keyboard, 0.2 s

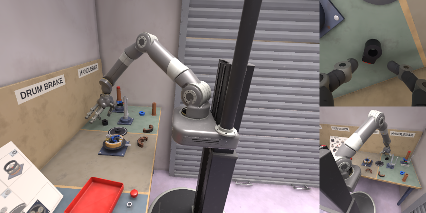R -395 560 1156, -20 97 16, -63 0 -77, 55, tips 0 -40 176, 30 125 156, 0 38 178, -30 125 157. Base. Camera 636, 1 38 93, 100 -4 0

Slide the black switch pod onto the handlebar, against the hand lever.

> f26 s1 i1 q1 j2 x1
